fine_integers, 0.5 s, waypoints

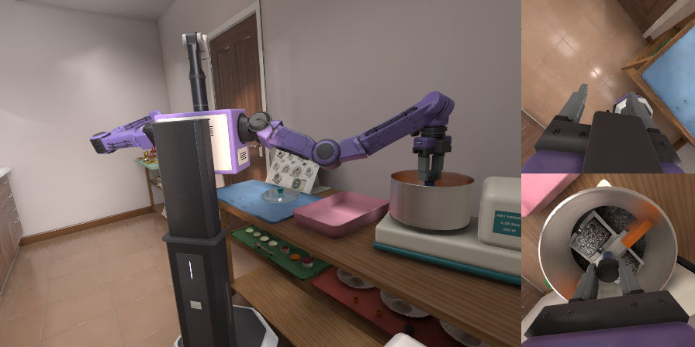R -19 -810 241, 0 0 -100, 51 -86 0, 37. L 427 460 294, 34 0 -94, 0 -100 0, 72. Base. Camera -932 -547 463, 93 30 -22, 29 -96 -7
-1892,-81038,24060,30292,8320,34,3726,42705,45993,29412,-30929,67,-5477,7206,0,0,0

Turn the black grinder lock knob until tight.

-1916,-81037,24054,30228,8571,35,5027,42692,45977,29430,-30922,69,-5475,7206,-1,0,4
